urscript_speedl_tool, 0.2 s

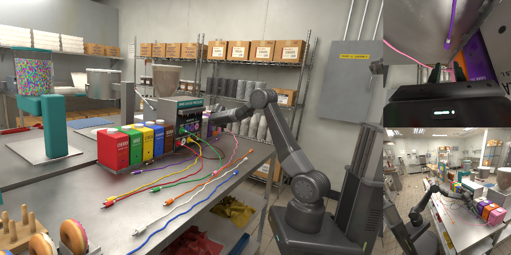R 225 390 1522, 19 70 68, -95 -5 32, 30. Base. Camera 471, 2 25 97, 100 -7 0

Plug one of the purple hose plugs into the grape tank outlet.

speedl(in_tool([0.014, 0.010, -0.008, 0.10, -0.03, 0.13]), a=5)
rq_move(185)
set_base([0.000, 0.000, 0.00])
